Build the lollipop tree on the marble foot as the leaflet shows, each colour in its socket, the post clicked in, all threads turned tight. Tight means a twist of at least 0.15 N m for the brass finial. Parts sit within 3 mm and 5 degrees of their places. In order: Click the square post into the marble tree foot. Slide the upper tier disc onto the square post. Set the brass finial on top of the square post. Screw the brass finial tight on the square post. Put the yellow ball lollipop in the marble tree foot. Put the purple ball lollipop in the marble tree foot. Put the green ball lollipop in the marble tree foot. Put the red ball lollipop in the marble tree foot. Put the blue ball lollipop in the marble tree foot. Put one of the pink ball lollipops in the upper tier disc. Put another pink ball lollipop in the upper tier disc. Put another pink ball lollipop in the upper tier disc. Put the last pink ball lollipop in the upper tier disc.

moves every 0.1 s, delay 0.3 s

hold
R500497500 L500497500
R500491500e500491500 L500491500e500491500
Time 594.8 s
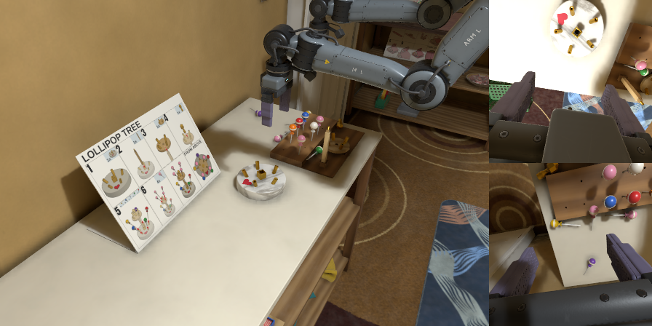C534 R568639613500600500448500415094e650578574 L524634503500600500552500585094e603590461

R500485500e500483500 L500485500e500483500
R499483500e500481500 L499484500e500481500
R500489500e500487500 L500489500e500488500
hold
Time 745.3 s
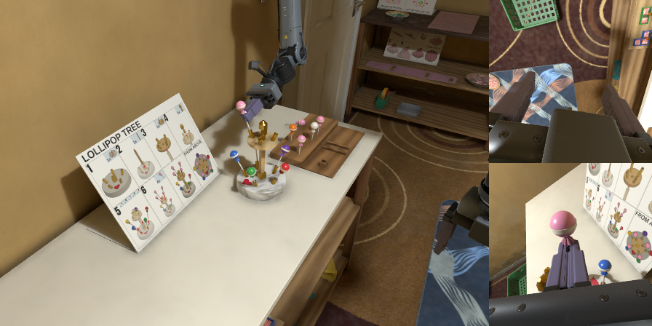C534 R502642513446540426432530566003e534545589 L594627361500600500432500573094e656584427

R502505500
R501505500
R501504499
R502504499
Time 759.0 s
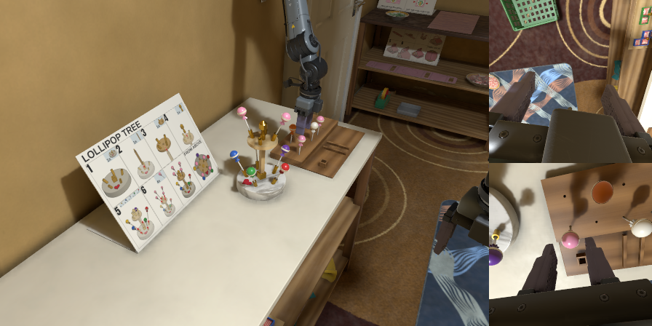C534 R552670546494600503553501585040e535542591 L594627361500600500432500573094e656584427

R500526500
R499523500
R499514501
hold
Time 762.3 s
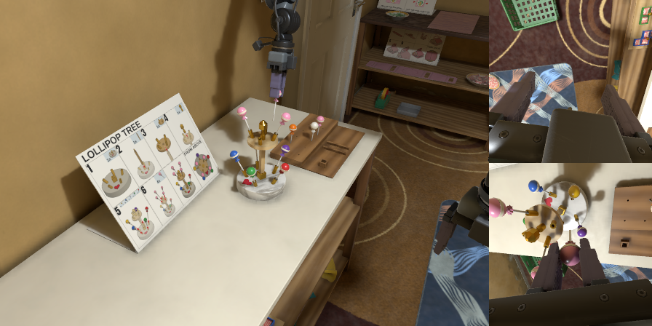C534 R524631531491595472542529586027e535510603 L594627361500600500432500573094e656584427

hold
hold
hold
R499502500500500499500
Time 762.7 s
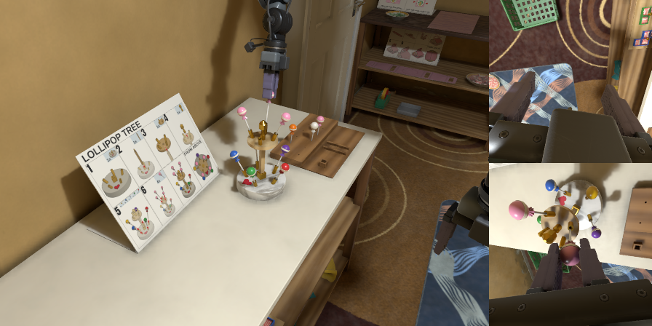C534 R520631527491594467540534585027e534511602 L594627361500600500432500573094e656584427

R499504499
R499505498
R500505499
R499505499
R499505498
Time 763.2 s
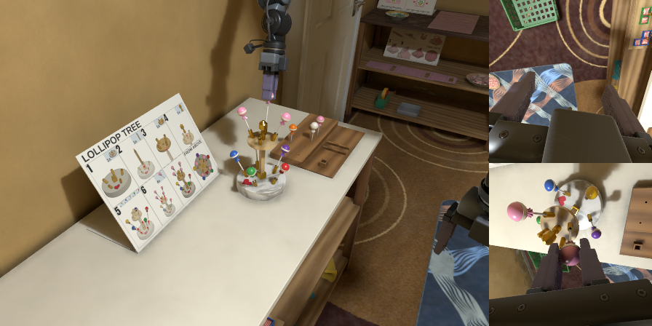C534 R520632527492594467540534585027e534511602 L594627361500600500432500573094e656584427

R500505498
R500505498
R500504498
R500504498
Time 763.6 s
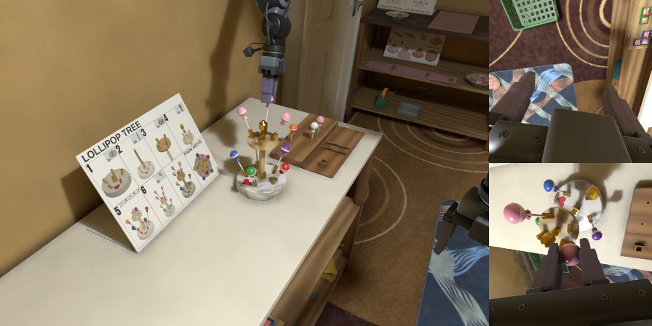C534 R520634526492594467540534585027e533514601 L594627361500600500432500573094e656584427

R499505499
R499505499
R500505498
R500504498
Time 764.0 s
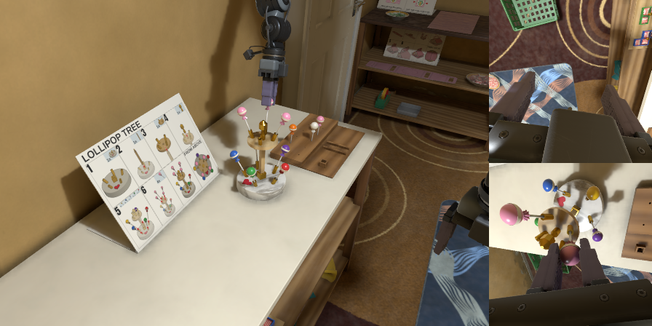C534 R520636525492594467540534585027e533516600 L594627361500600500432500573094e656584427

R500503499
hold
hold
R500500500500500500513
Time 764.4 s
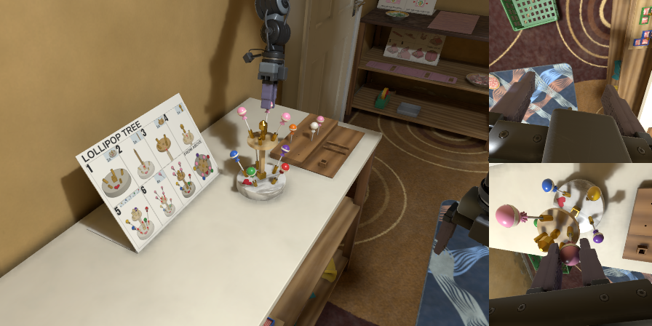C534 R519638525492594467540534585027e533518600 L594627361500600500432500573094e656584427

hold
hold
hold
hold
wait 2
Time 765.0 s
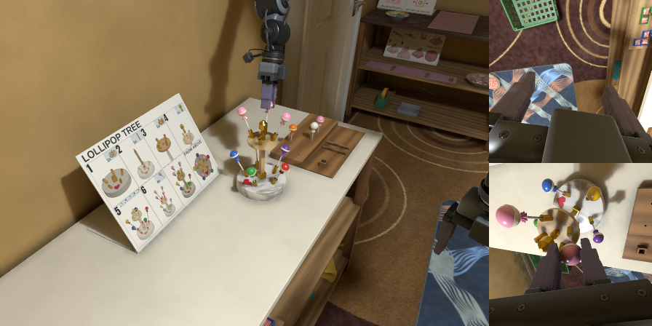C534 R519638525492594467540534585036e533517600 L594627361500600500432500573094e656584427

hold
R503481509
R508466518501500500500
R517481527503501500500
R527506530505502499500
R533519532506502498500
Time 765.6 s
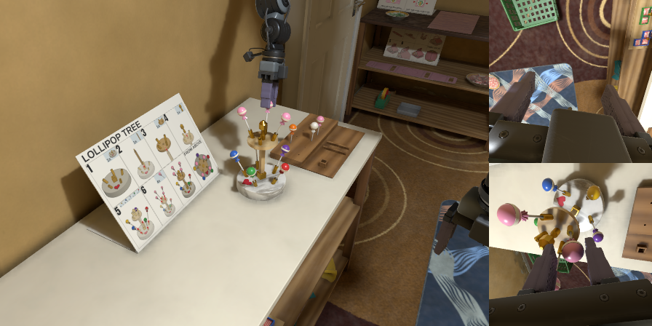C534 R520635526492594466540534585040e533514601 L595627361500600500432500573094e656584427

R532522533506502499500
R532523533507503500500
R532523532507503499500
R532523532506502499500
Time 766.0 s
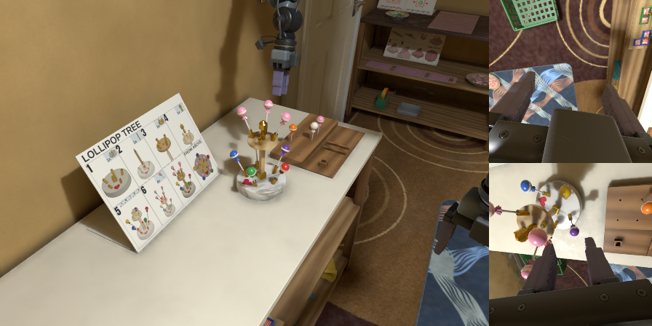C534 R531634539492596473543527586040e536506604 L594627361500600500432500573094e656584427

R532523533506502499500
R532522533507502499500
R532522531506502500500
R532523531506502500500
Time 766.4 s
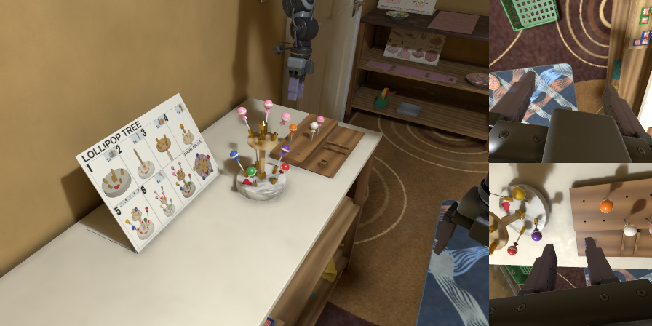C534 R545644553493598483546519587040e536511604 L594627361500600500432500573094e656584427

R532523532507503499500
R531523532507503499500
R530523530506502499500e504525496
R523528523504501500500
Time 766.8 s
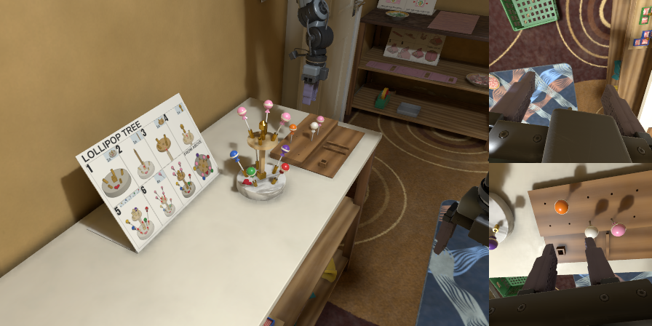C534 R559654567493600493549510586040e537519604 L594627361500600500432500573094e656584427

R512530514503501500500
R507519508
hold
R499500500
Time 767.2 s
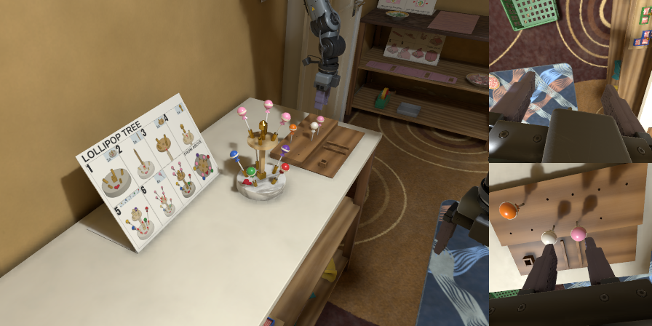C534 R572665579494600501552502585040e540531603 L594627361500600500432500573094e656584427

hold
hold
hold
R499511500
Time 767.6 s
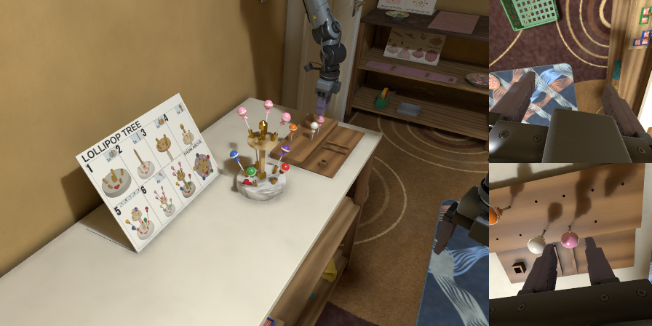C534 R573670581495600503553500585040e541535602 L594627361500600500432500573094e656584427

R498522500
R499525500500499501500
R499523501
R499514500
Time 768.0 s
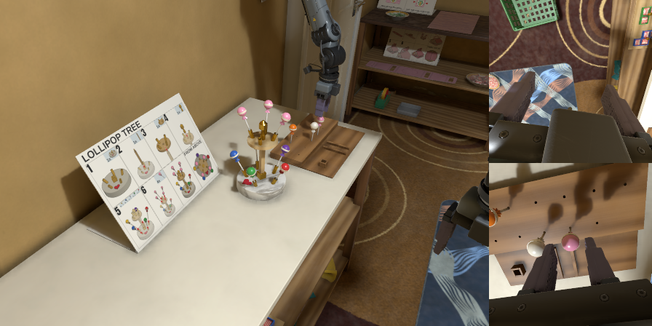C534 R573673581495600503553500585040e541537601 L594627361500600500432500573094e656584427

hold
R500500500
R501500500500500500460
R501500500
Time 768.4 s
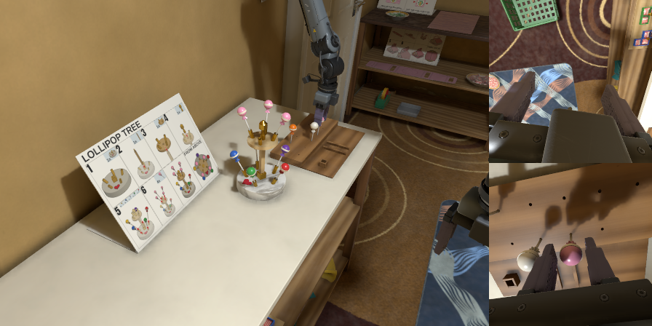C534 R573681581494600503552501585040e543544599 L594627361500600500432500573094e656584427

hold
hold
hold
hold
